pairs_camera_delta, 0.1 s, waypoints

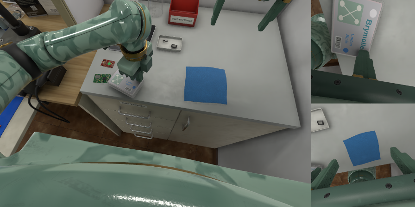R 210 -208 366, 0 39 92, 98 16 -7, 110. L -56 -89 496, -1 39 92, 49 -80 34, 0. Camera 460, 0 -39 -92

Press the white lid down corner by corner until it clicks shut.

R: position x=+1 y=-1 z=+0 | L: position x=-13 y=+16 z=-20 rotation rx=-0.1 ry=+0.0 rz=+0.1
